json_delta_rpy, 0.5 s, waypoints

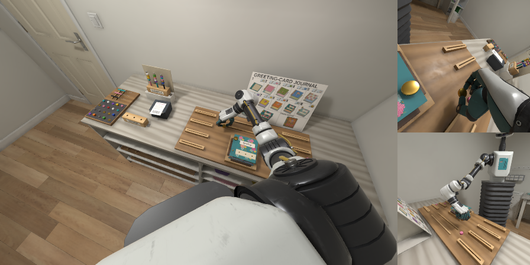R 450 -391 74, 2 0 -100, 35 94 1, 9, tips 17 29 107, 18 63 108, 6 43 67, -10 40 59, -21 40 54. Base. Head -25 55. Camera 57 -37 733, 52 -24 -82, -42 -91 0

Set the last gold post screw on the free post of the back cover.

{"arm": {"position": {"x": -16.2, "y": 30.7, "z": 15.1}, "rotation": {"roll": -0.7, "pitch": 0.1, "yaw": 16.4}, "grip": 0.00, "thumb": {"thumb_x": 0.2, "thumb_y": 8.4, "thumb_z": -3.9}, "index": {"index_x": 1.4, "index_y": -9.9, "index_z": -4.1}, "middle": {"middle_x": 0.0, "middle_y": 1.0, "middle_z": -4.0}, "ring": {"ring_x": 0.0, "ring_y": 1.0, "ring_z": -2.1}, "little": {"little_x": -0.1, "little_y": 1.2, "little_z": -2.7}}}
